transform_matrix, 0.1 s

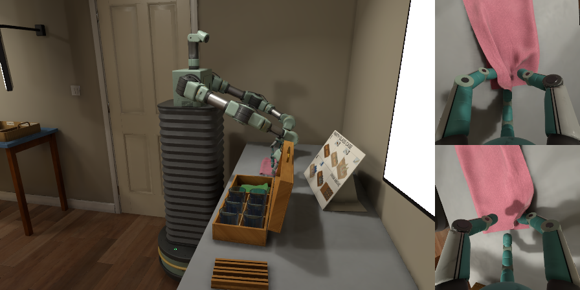R 544 -158 33, -30 36 -88, 59 -66 -47, 40, tips 0 -28 146, 24 14 147, -25 14 147. L 543 80 33, -29 -41 -87, -84 -32 44, 40, tips 0 28 147, 24 -14 147, -24 -14 146. Base. Camera 572 -1774 670, -21 93 -29, 98 22 -1
right matrix: 0.751 0.588 -0.300 0.544 0.660 -0.656 0.365 -0.158 0.017 -0.472 -0.881 0.033; gripper: 0.040; thumb: 0.000 -0.028 0.146; index: 0.024 0.014 0.147; middle: -0.025 0.014 0.147
left matrix: 0.457 -0.840 -0.292 0.543 -0.854 -0.324 -0.408 0.080 0.248 0.436 -0.865 0.033; gripper: 0.040; thumb: 0.000 0.028 0.147; index: 0.024 -0.014 0.147; middle: -0.024 -0.014 0.146
base: 0.000 0.000 0.000

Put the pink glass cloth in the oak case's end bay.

right matrix: 0.751 0.588 -0.300 0.546 0.660 -0.656 0.365 -0.158 0.017 -0.472 -0.881 0.034; index: 0.025 0.014 0.147; middle: -0.024 0.014 0.147
left matrix: 0.458 -0.840 -0.292 0.544 -0.854 -0.324 -0.408 0.081 0.248 0.436 -0.865 0.033; middle: -0.025 -0.014 0.146
base: 0.000 0.000 0.001
